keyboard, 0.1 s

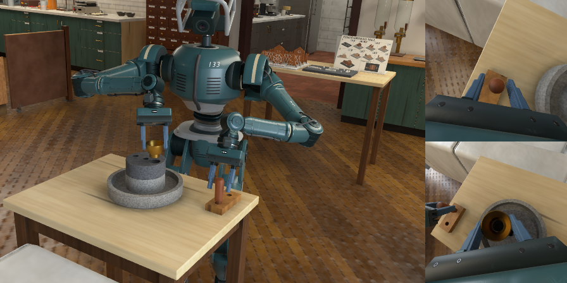R -158 501 1327, 10 83 -55, -99 1 -17, 57. L 52 597 1248, -15 88 -45, -95 0 32, 49. Base. Camera 676, 2 34 94, 100 -5 0

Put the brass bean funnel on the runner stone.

R> f2 x10
